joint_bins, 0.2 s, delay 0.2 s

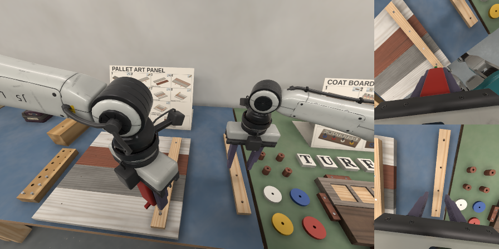R joints 85 41 -86 104 86 -92 -112, 454 -176 89, 1 0 -100, -11 -99 0, 54. L joints 115 29 -105 125 -73 75 55, 319 78 150, 1 -1 -100, -59 -81 0, 42. Torso joints 316. Base. Head 0 40. Camera 154 0 515, 77 0 -64, 0 -100 0

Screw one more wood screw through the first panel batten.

128 128 128 128 128 128 128 108 128 128 128 128 127 128 128 64 128 128 128 128 128 128
